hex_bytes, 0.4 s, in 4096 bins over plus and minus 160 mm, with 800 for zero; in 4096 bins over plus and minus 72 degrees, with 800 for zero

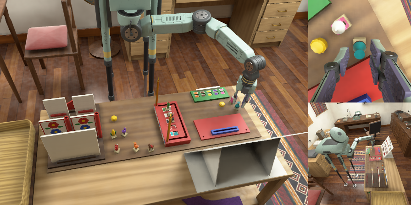R 481 971 918, 0 100 0, 94 0 -35, 32. Base. Camera 1782, 3 74 68, 100 -5 0

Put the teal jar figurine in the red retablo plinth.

7FF80198A800800800BAD800800800
